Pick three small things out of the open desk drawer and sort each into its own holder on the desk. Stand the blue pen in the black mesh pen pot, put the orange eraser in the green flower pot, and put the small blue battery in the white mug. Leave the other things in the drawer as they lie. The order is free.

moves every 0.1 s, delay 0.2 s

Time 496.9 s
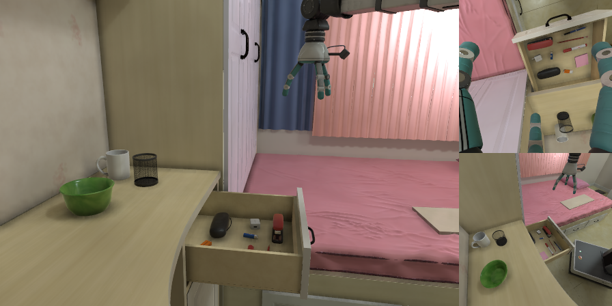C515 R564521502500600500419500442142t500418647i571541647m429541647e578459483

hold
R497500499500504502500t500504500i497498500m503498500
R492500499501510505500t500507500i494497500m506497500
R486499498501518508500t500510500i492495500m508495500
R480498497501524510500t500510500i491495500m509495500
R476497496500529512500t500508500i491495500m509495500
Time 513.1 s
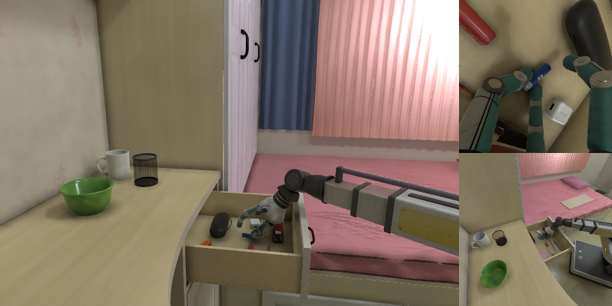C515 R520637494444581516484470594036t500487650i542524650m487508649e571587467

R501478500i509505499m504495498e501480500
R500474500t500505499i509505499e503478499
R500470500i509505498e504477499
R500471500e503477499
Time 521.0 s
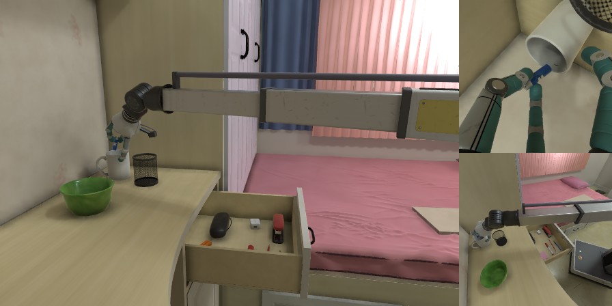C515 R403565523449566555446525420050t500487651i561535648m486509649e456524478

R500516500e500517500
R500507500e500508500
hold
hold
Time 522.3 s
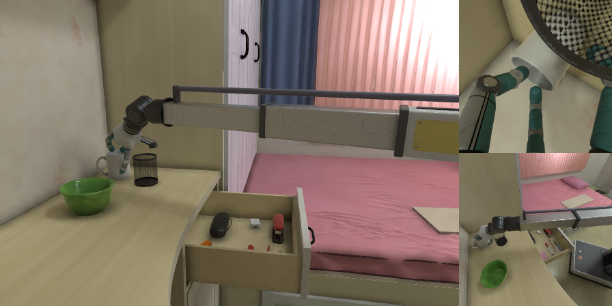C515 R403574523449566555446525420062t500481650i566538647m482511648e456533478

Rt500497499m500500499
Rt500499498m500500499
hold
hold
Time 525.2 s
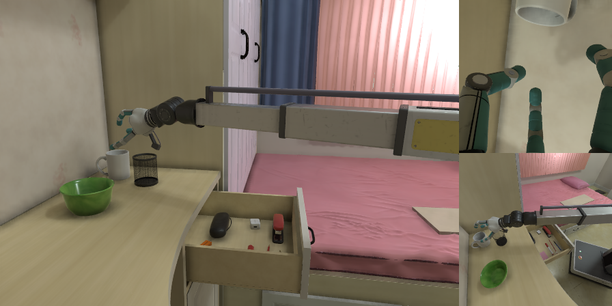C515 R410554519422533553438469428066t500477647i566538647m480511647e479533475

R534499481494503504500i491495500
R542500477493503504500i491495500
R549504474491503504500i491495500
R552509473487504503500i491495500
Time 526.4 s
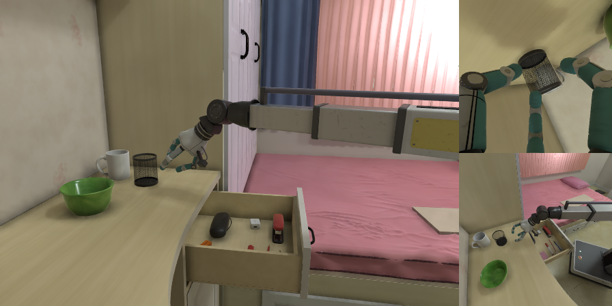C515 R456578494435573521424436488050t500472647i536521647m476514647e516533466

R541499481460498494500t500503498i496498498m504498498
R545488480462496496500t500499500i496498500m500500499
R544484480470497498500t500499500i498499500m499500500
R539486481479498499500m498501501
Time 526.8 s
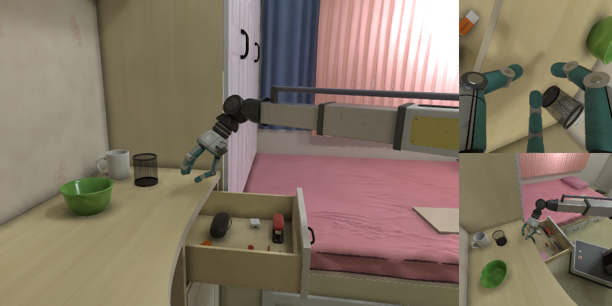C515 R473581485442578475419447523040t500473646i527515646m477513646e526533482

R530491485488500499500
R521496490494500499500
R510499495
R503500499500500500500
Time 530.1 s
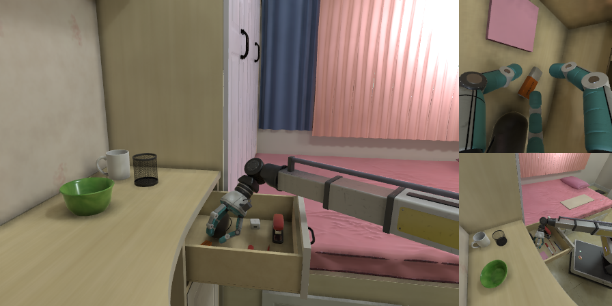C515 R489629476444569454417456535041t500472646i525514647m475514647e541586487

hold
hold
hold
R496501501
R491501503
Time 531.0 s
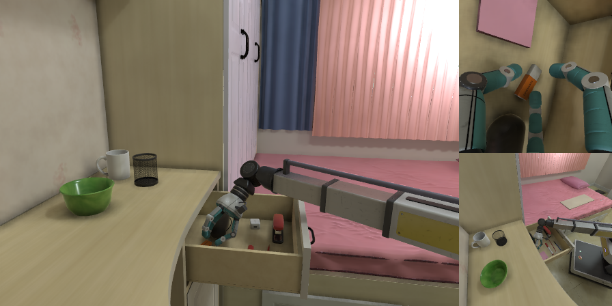C515 R485631477445570455417457535041t500472646i525514647m475514647e538588488

R491501502
R494501501500501500500
R497501501
R499500500500500500500
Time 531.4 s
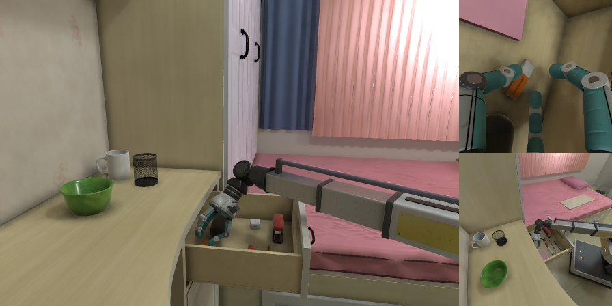C515 R480632479445571455417457534041t500472646i525514647m475514647e532588490

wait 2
R500500500
R500502499501500499500
R499504498502500498500
R499505498503500497500
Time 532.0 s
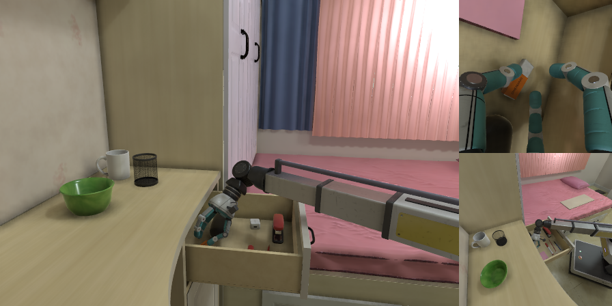C515 R480632479445571455417457535041t500472646i525514647m475514647e532588490

R499505498503501497500
R500505498503501497500
R500505499503500497500
R500505500503500497500
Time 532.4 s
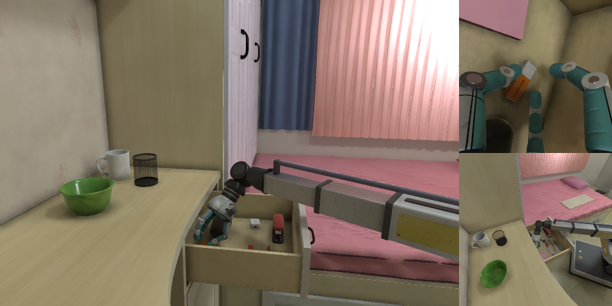C515 R479634478447574458415459534041t500472646i525514647m475514647e530588488

hold
R500501500501500499500
hold
hold
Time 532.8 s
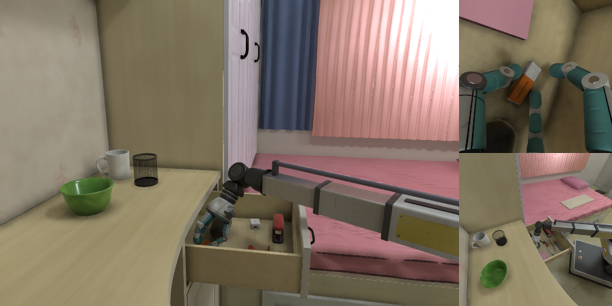C515 R480636478450577461414461532041t500472646i525514647m475514647e529588486

Rt500505500m505497500
hold
Rm504498500
Rt500502500
hold
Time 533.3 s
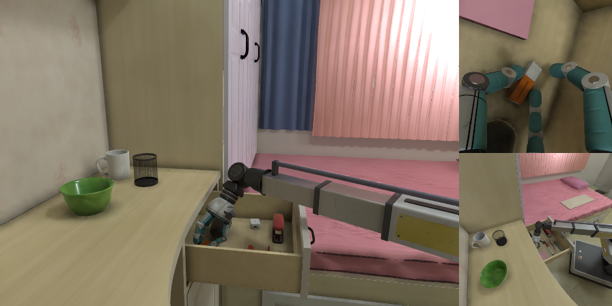C515 R479636478450577461414461532036t500475646i525514647m479512647e529588486

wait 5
R500501500
R500502500
R500503500
R500504500
R500503500
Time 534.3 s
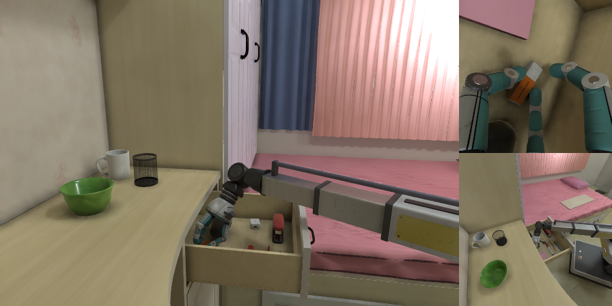C515 R479637478450578461414461532034t500477646i525514647m480512647e529589486

R500499500t500498501
Rt500496502
Rt500495503
Rt500495502
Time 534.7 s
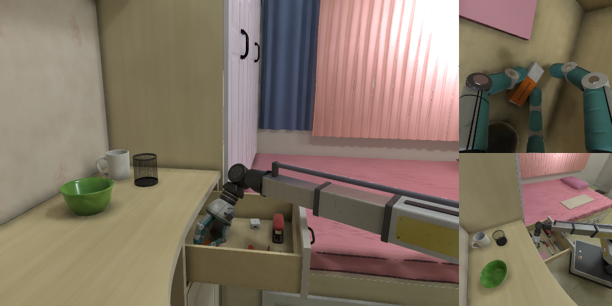C515 R480637478450578461414461532034t500478646i525514647m480512647e529589486

hold
Rt500500501m503498501
Rt500504502
Rm503498501
Rt500502501m503498501
Rm503497501
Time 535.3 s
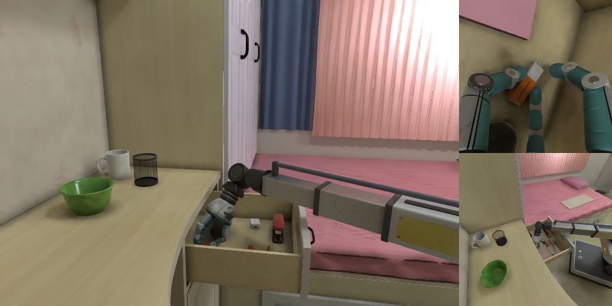C515 R480637478450578461414461532032t500479648i525514647m482511648e529589486

Rm502496501
Rm502494501
Rm502493500
Rm503493499
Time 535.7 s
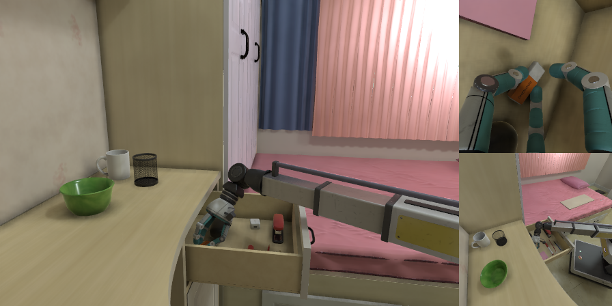C515 R480637478450578461414461532030t500481649i525514647m482511651e529589486

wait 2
R499498501499500502500
R500494501497500503500
R502490501495499505500t500502500m504496498
R506488500494499506500t500504500
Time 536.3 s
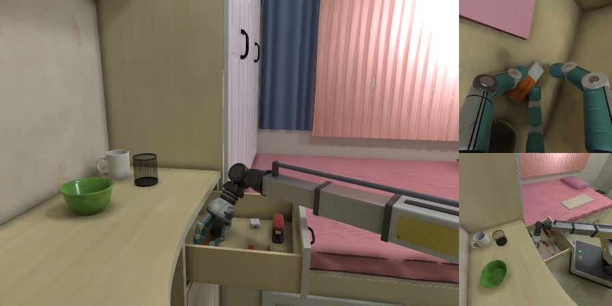C515 R479636478449576460414460533031t500479649i525514647m482509651e529589486

R515489499495500505500
R522493497496500504500
R522496497t500504500
R517499497
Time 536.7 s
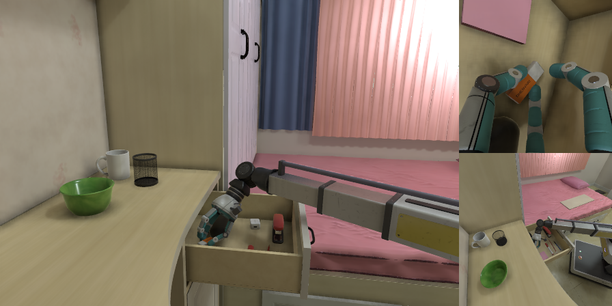C515 R484632477444569454417456535031t500479650i525514647m482509651e534589489

R510499498
hold
hold
hold
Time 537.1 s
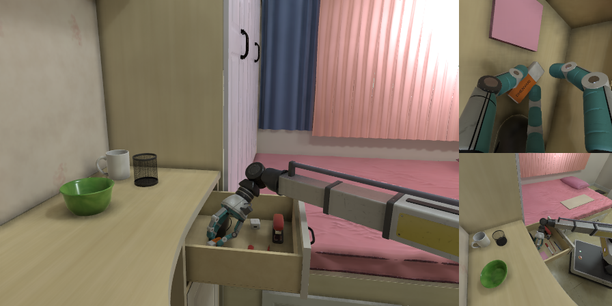C515 R490631476443568453418456536030t500480651i525514647m482509651e542590488

R500499500
R500495500e499494500
R500490500e499490500
R500486500e499486500
R500482500e499482500
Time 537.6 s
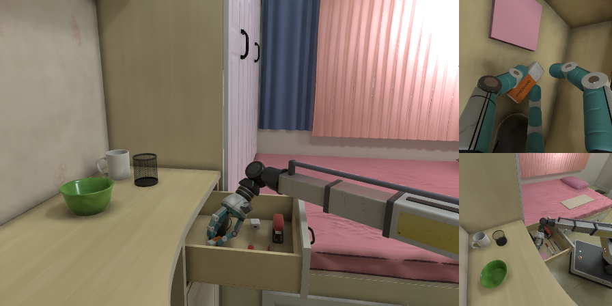C515 R490630476443568454418456535030t500480651i525514647m482509651e542589488

R500477500e500479501
R500473500e501477501
R500471500e501477502
R500472500e501477501
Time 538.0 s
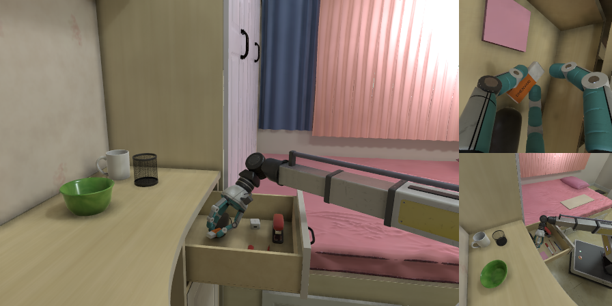C515 R490622476443568453418456536030t500480651i525514647m482509651e542581488

R500473500e500478501
R500474500e500478501
R500475500e500478500
R500474500e500478501
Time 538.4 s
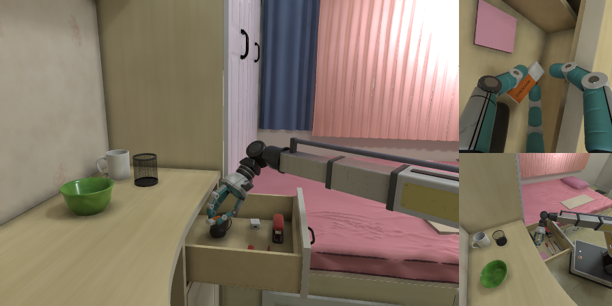C515 R490611476442567453418455536030t500480651i525514647m482509651e543571488

R500473500e500478501
R500474500e500478501
R500474500e500478501
R500474500e500478501
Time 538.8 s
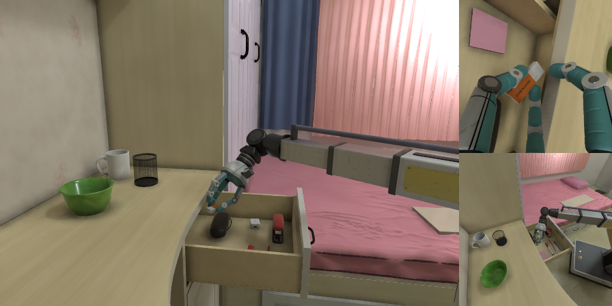C515 R490601476442567453418455536030t500480651i525514647m482509651e543561488

R500474500e500478501
R500475500e500478500
R500474500e500478501
R500475500e500478501
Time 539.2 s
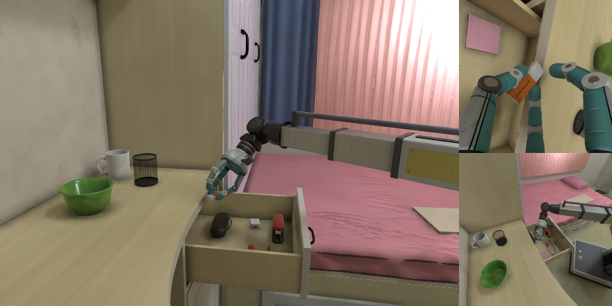C515 R490591476443567453418455536030t500480651i525514647m482509651e543551488

R500473500e501478501
R500474500e500478501
R500474500e500478501
R500475500e500478500
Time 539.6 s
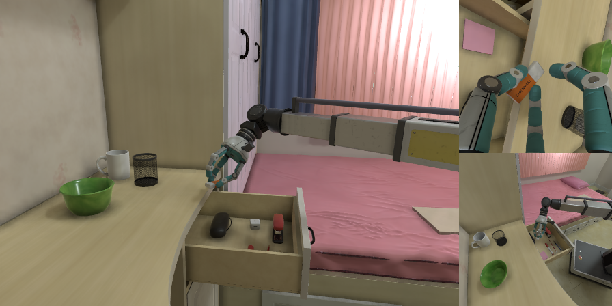C515 R490581476442567453418455536030t500480651i525514647m482509651e542541488

R500475500e500478500
R500477500e499478500
R500482500e498479499
R500487500e499485499
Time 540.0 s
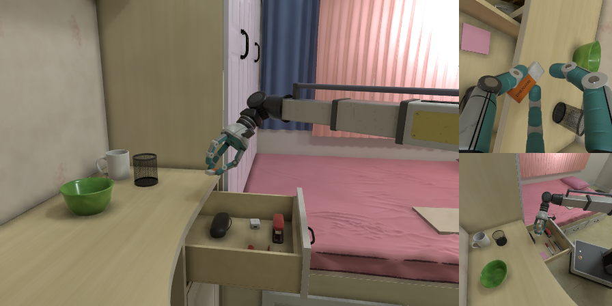C515 R490571476443567453418455536030t500480651i525514647m482509651e542531488

R500493500e499492500
hold
hold
R488501498500500499500
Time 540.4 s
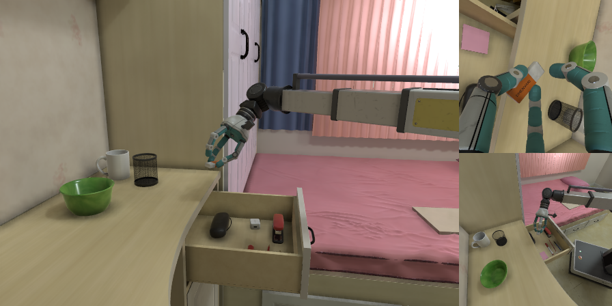C515 R490567476444568454418456535030t500480651i525514647m482509651e542525488

R475502496500501497500
R462506493502502496500
R455510490505504495500
R447515487511507495500
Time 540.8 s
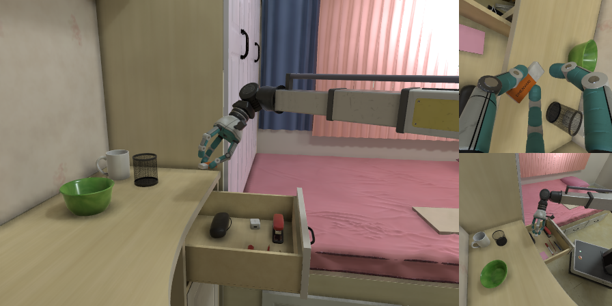C515 R483568475445570454417458536030t500480651i525514647m482509651e537525487

R442518485517508496500
R443515484522509498500
R445508484525509501500
R448498484526508505500
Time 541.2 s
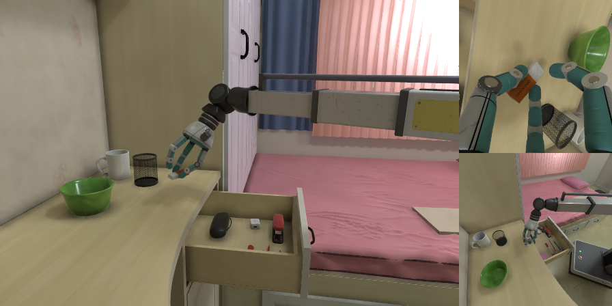C515 R460574470447580474417457536030t500480651i525514647m482509651e516525476

R450490484526507508500
R448484485523507511500
R445480486518507512500
R441485488506508511500
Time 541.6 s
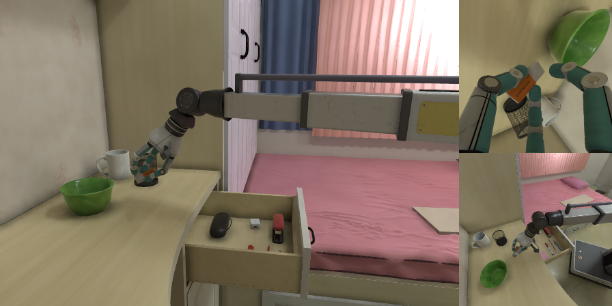C515 R437573465439579510425439526030t500480651i525514647m482509651e499524451

R440493489494511508500
R443505492486513501500
R450514494482514494500
R463520496485510488500
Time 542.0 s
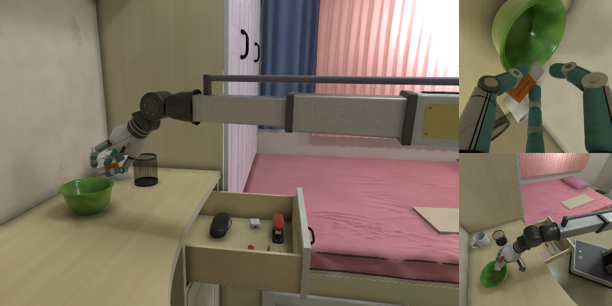C515 R412568460433570523438429533030t500480651i525514647m482509651e480525439

R476522498490504483500
R488520500494501483500
R495516501495500485500
R499511500496500489500
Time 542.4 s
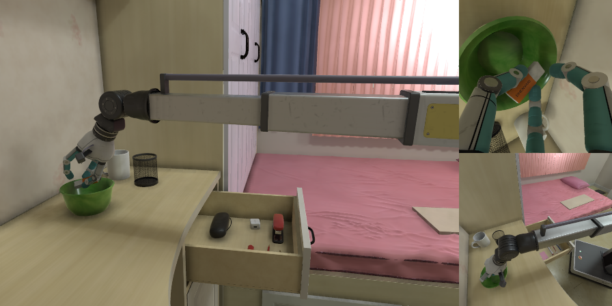C515 R398577459450585515431450553030t500480651i525514647m482509651e455525441

R499508501497500491500
R499506500498500493500
R500504500499500495500
hold
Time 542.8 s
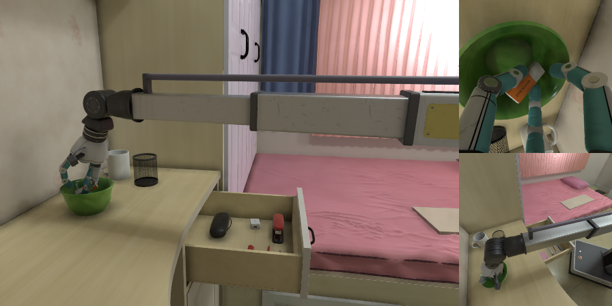C515 R398582459464593511424465555030t500480651i525514647m482509651e444525444

hold
hold
Rt500495499m497502500
Rm496503500
Rt500495499m495503500
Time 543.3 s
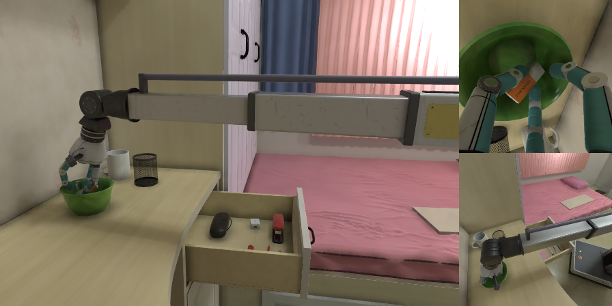C515 R398582459467594510423467555030t500480651i525514647m482509651e442525445

Rt500495499m497502499
Rt500495499m497502499
Rt500496498m497502499
Rt500499498m497502499
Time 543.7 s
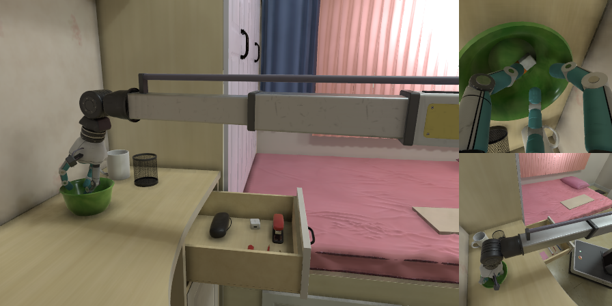C515 R398582459467594510423467555038t500473650i525514647m478512651e442525445

Rt500503498
Rm499501499
Rt500502499m500500499
Rm501500498
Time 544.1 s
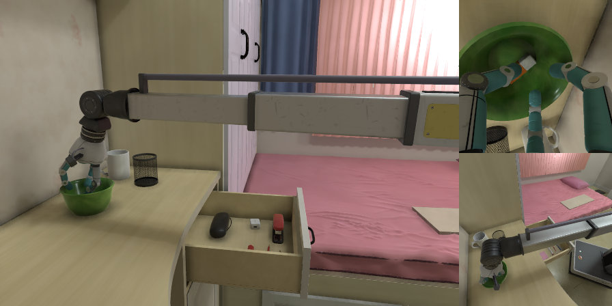C515 R398582459467594510423467555041t500472648i525514647m475514649e442525445

hold
R501499500500500501500t500503500i498499500m505497499
R504494500502500507500t500505500i495497500m505497499
R509487500504501515500
R523479500505503521500t500502499i497498499m503498499
R538473501506504524500t500501500i498499500m501500500
